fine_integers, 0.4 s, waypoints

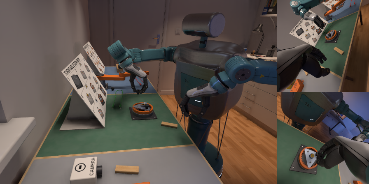R 551 -50 135, 0 0 -100, -70 71 1, 17, tips 14 30 124, 24 62 125, 6 61 125. L 502 250 133, 0 0 -100, -50 87 0, 29, tips 15 -25 124, 24 -69 125, 6 -68 125. Base. Camera 996 563 440, -54 -75 -38, -82 57 5
55146,-5028,13529,11889,-29065,-79,1673,1446,2990,12368,2403,6178,12479,593,6147,12528,50185,25035,13312,8141,-30326,-36,2860,1533,-2494,12422,2404,-6867,12525,626,-6841,12534,0,0,0

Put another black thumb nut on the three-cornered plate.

55140,-5065,12530,11887,-29068,-89,224,1517,3818,12160,2258,5787,12422,572,5683,12300,50193,24988,13339,8137,-30322,-48,2877,1516,-2494,12416,2405,-6787,12524,623,-6803,12514,10,42,-5
